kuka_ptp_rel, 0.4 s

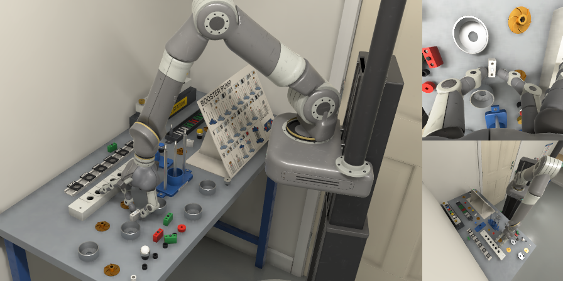R joints -26 45 -11 117 34 16 4, 534 141 894, 12 5 -99, 89 -45 8, 20, tips 0 -23 176, 30 124 157, 0 20 178, -30 124 157. Torso joints 893. Base. Camera 139 1292 1903, 13 -84 -53, -98 -19 6

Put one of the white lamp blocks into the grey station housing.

PTP_REL {A1 -0.04, A2 0.09, A3 0.01, A4 -0.08, A5 0.03, A6 -0.01, A7 0.04}
GRIP(0.0)
SET_thumb({thumb_x 0.0, thumb_y 7.2, thumb_z 0.0})
SET_middle({middle_x 0.0, middle_y -7.8, middle_z 0.0})
